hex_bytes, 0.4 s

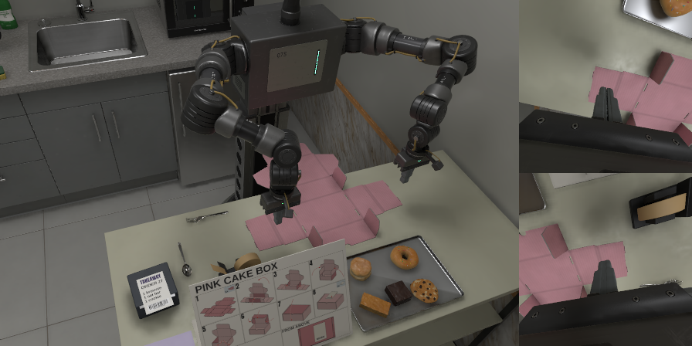R 107 1050 829, 0 100 0, -92 0 -40, 0. L 547 1051 1022, 0 100 0, -92 0 -40, 0. Base. Camera 1194, 3 71 70, 100 -5 0

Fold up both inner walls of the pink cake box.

6FF913922800800800FFF72872792F800800800F45800800800
